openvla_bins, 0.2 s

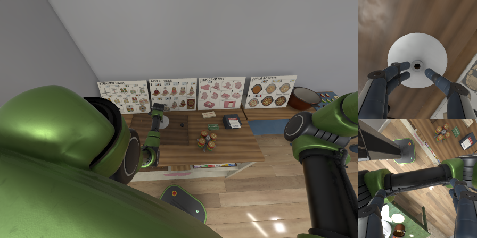R 301 106 176, 0 59 81, 54 -68 49, 126, tips 0 -75 146, 12 74 147, -12 74 147. L -165 3 1054, 0 59 81, -31 -77 56, 29, tips 0 24 145, 12 -22 146, -12 -22 146. Base. Head 33 54. Camera 1706, 0 -59 -81

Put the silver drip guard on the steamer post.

128 128 128 128 128 128 255 128 128 128 128 128 128 128 128 128 128 132 134 128 128 128 59 128 128 128 128 128 128 128 128 128 128 128 128 128 128
